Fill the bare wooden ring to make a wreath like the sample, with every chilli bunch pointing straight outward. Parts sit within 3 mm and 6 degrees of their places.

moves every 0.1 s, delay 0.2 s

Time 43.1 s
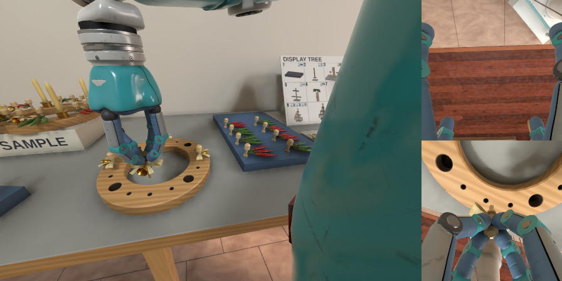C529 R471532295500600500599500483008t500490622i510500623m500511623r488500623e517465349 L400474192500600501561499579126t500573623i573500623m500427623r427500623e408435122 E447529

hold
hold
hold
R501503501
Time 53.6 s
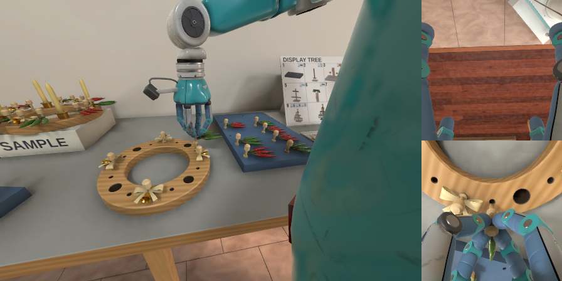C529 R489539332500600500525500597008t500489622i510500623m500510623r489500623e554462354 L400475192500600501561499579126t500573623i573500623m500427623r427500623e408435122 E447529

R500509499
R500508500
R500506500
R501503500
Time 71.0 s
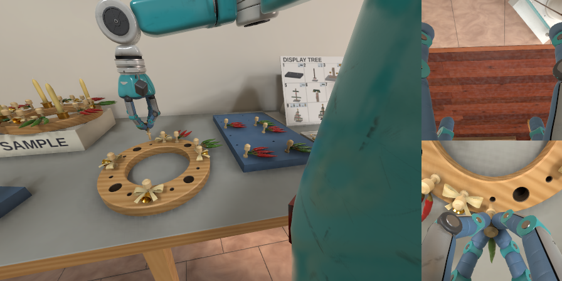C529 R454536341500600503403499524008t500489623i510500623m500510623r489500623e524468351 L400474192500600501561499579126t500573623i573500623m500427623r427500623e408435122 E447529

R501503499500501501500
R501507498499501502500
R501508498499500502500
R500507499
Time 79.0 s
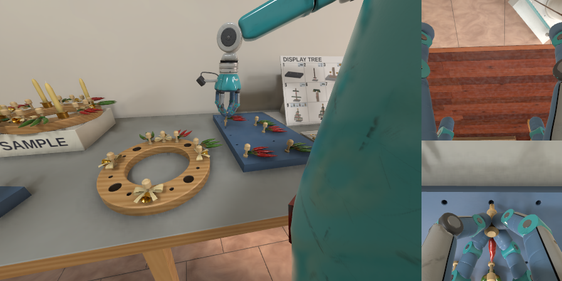C529 R512531370500600500552500586008t500490623i510500623m500511622r489500623e577455347 L400474192500600501561499579126t500573623i573500623m500427623r427500623e408435122 E447529

R467490478500463500500
R466494477500461500500r513500493
R466497477500461500500e470504509
R465499477500462501500e468504508
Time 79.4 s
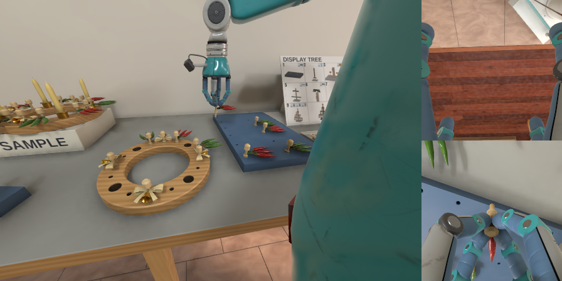C529 R499526361500600500502500600008t500490623i510500623m500511623r488500623e568456350 L400474192500600501561499579126t500573623i573500623m500427623r427500623e408435122 E447529

R465500477500462501500e468504506
R466500477500461501500e467507505
R466498477500461500500e466508504
R466497477500461500500e464506502
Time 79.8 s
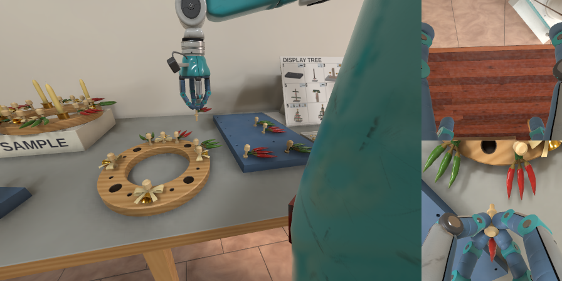C529 R485526352500600500453499588009t500490623i510500623m500511623r489500623e554458353 L400474192500600501561499579126t500573623i573500623m500427623r427500623e408435122 E447529

R466498477500461501500e464506500
R466502477501461501500e463507498
R466505477501461501500
R466506477500461500500
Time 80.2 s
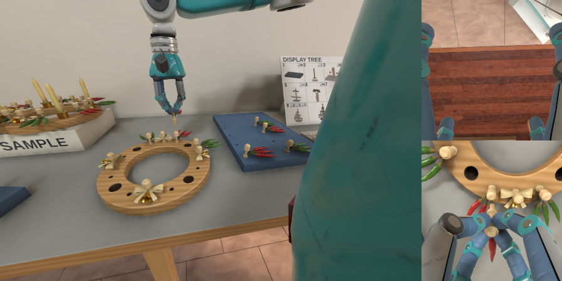C529 R470526343499600500412499547009t500490623i510500623m500511623r489500623e538462354 L400475192500600501561499579126t500573623i573500623m500427623r427500623e408435122 E447529

R466504477500462500500
R468505478501463500500
R471507479501465501500
R475509483501471501500
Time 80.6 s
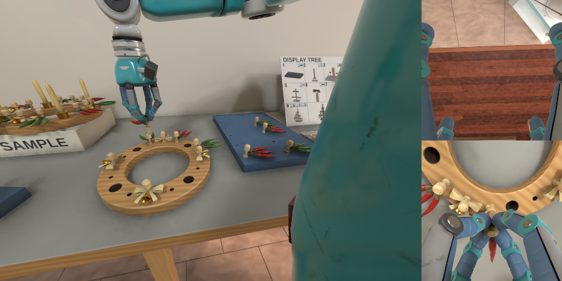C529 R454529333499600501400499491009t500490623i510500623m500511623r489500623e522466350 L400475192500600501561499579126t500573623i573500623m500427623r427500623e408435122 E447529

R480510487500478501500e479506491
R488511491500485500500
R494510495500492500500
R498506498500497500500
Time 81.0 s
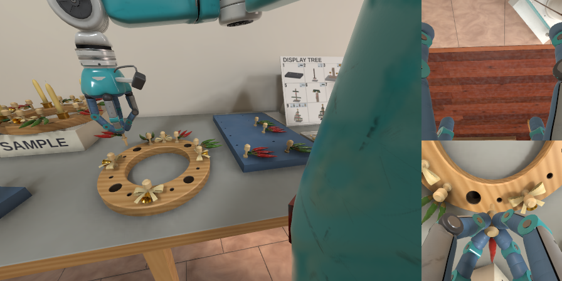C529 R444534326499600501413499451009t500490623i510500623m500511623r489500623e513469347 L400475192500600501561499579126t500573623i573500623m500427623r427500623e408435122 E447529

hold
R501499499
hold
hold
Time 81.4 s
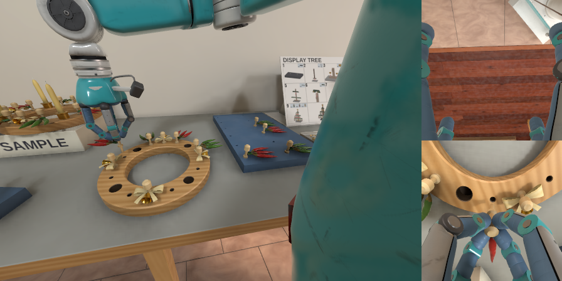C529 R443536325499600501414499448009t500490623i510500623m500511623r489500623e512470346 L400475192500600501561499579126t500573623i573500623m500427623r427500623e408435122 E447529

hold
R502502499501500501500
R502506499501501501500
R502507499
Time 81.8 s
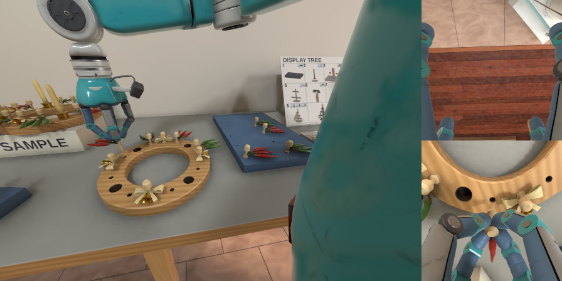C529 R443537325498600502414499448009t500490623i510500623m500511623r489500623e512471346 L400475192500600501561499579126t500573623i573500623m500427623r427500623e408435122 E447529

R501507500
R500508500
R500509499
R500508499
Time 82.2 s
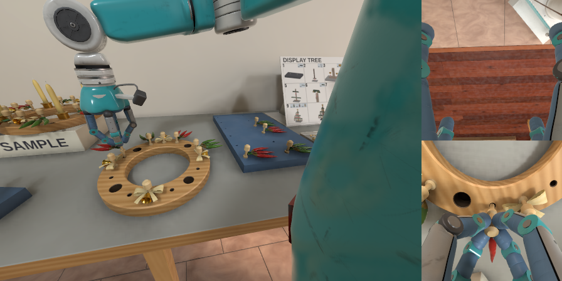C529 R443541325498600502414499449009t500490623i510500623m500511623r489500623e512473346 L400475192500600501561499579126t500573623i573500623m500427623r427500623e408435122 E447529

R501506499
R501502500
hold
hold
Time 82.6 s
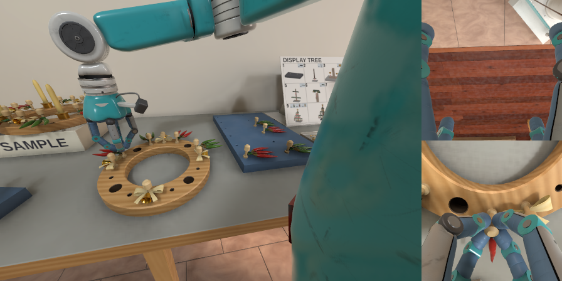C529 R443544325498600502414499449009t500490623i510500623m500511623r489500623e511475346 L400475192500600501561499579126t500573623i573500623m500427623r427500623e408435122 E447529

hold
Rt500504498i493500497m500494497r507500497
R500499499t500499500i499500500m500499500r501500500
Rt500499500i501500500m500501500r499500500
Rt500498500i503500500m500503500r497500500
R501499500t500497499i504500499m500504499r496500499
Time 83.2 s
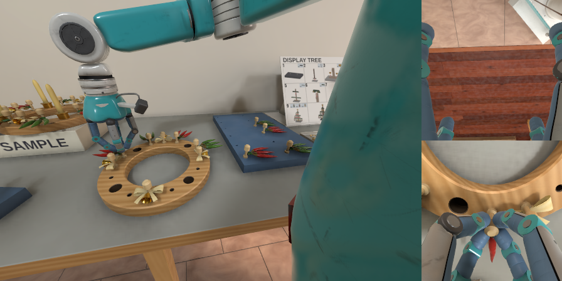C529 R443544325498600502414499449012t500488623i512500624m500513623r487500624e511475346 L400475192500600501561499579126t500573623i573500623m500427623r427500623e408435122 E447529

Rt500492499i509500499m500508499r492500499
Rt500487500i514500500m500513500r488500500
Rm500510501
Rm500507501
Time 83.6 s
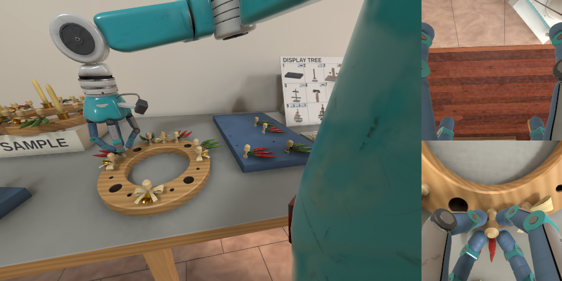C529 R443544325498600502414499449026t500480623i519500623m500520622r480500623e511475346 L400475192500600501561499579126t500573623i573500623m500427623r427500623e408435122 E447529

Ri503500500
Rt500499500
Rr499500500
hold
R501497500
R501495500
R500492499
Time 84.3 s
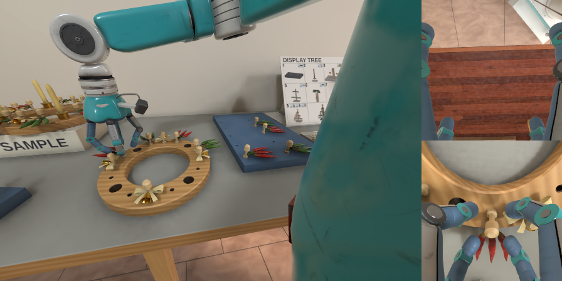C529 R443544325498600502414499449040t500473623i526500623m500527623r473500623e512475346 L400475192500600501561499579126t500573623i573500623m500427623r427500623e408435122 E447529

R500489499
R500486500499500498500
R500487500498500497500
R500489499
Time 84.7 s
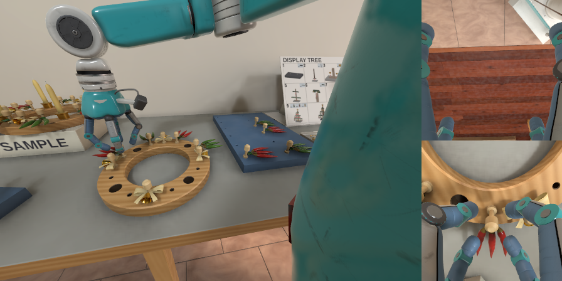C529 R443540325499600501414500449040t500473623i526500623m500527623r473500623e511473346 L400475192500600501561499579126t500573623i573500623m500427623r427500623e408435122 E447529

R501492499
hold
hold
R500499500
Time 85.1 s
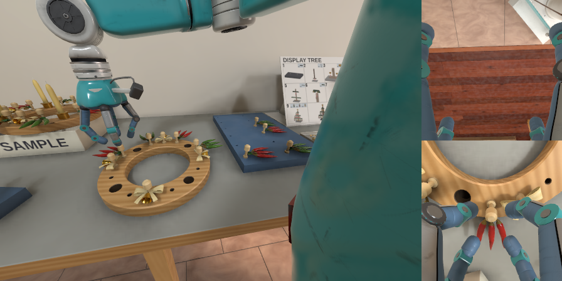C529 R443537325500600500414500449040t500473623i526500623m500527623r473500623e511471346 L400475192500600501561499579126t500573623i573500623m500427623r427500623e408435122 E447529

hold
R503495501500502500500
R507488503500505500500
R517484508500512500500
R529485515500522500500e530487513
R539488520500530500500e540486515
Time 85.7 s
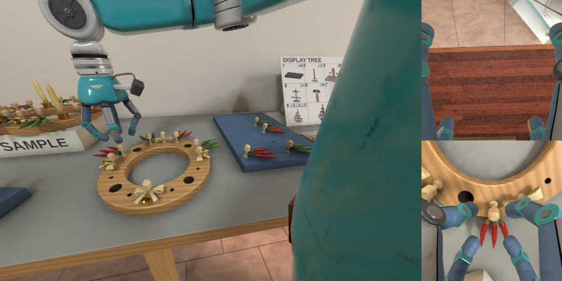C529 R445534326500600500411500454040t500473623i526500623m500527623r473500623e515469348 L400475192500600501561499579126t500573623i573500623m500427623r427500623e408435122 E447529

R545491523500535500500
R547493523500537500500
R548497523500537499500
R547498524500537500500
